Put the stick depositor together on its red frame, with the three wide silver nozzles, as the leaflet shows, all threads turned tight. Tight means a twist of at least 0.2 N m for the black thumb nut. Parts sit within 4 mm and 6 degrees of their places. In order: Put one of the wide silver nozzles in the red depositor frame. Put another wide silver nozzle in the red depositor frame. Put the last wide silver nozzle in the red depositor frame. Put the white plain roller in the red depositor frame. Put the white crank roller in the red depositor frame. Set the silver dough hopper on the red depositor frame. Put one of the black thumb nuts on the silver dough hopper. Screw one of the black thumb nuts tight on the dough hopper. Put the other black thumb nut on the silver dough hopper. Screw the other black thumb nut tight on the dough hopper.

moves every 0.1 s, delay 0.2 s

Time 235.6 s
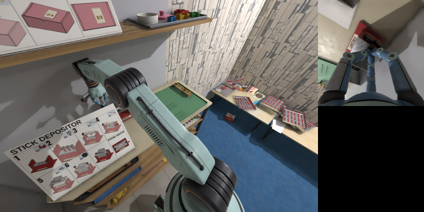C547 R413632381501600502445499584001t500491646i508504646m493504646e476556323

R501509500501560499500
R501509501501560499500
R501509501502561499500t500497501i500504501
R501508501502556499500
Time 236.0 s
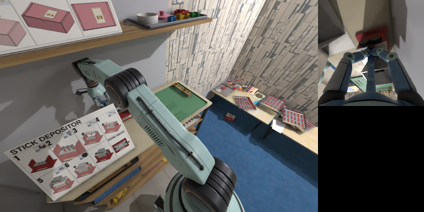C547 R413632381501600501531498595002t500491647i508504647m492505647e476556323

R501503501501535499500i501504501
R501497501500509499500t500497501
R501496501499478499500
R500498500498453500500t500499500i500499500m501500500
